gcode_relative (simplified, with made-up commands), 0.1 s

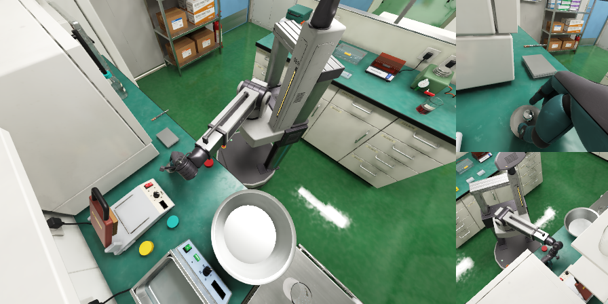R 586 224 883, 53 -10 -84, -19 -98 0, 19, tips 15 21 122, 15 74 123, 7 36 87, -9 31 78, -19 32 71. Camera 408 649 1646, -15 -46 -87, -95 30 0

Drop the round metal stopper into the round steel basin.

G91 G1 X0.0 Y0.0 Z0.0 A0.0 B0.0 C0.0 S19.3
